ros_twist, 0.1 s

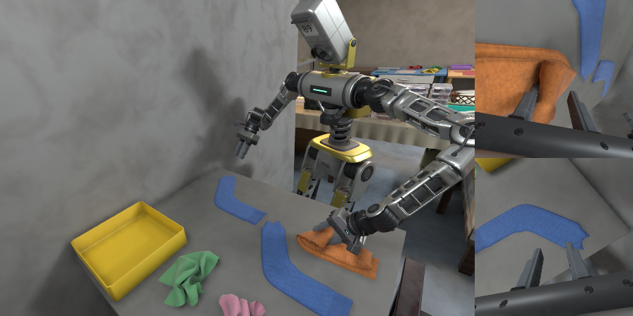R 423 -176 145, 57 5 -82, 9 -100 0, 36. L 386 326 37, 30 -64 -71, 30 -64 70, 46. Base. Camera 850 722 637, -37 -81 -45, -89 46 -8

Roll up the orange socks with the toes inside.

right_twist: {linear: {x: 0.000, y: 0.000, z: 0.000}, angular: {x: 0.00, y: 0.00, z: 0.00}}
right_gripper: {position: 0.036}
left_twist: {linear: {x: -0.029, y: 0.060, z: 0.023}, angular: {x: 0.02, y: 0.04, z: -0.01}}
left_gripper: {position: 0.046}
cmd_vel: {linear: {x: 0.000, y: 0.000}, angular: {z: 0.00}}
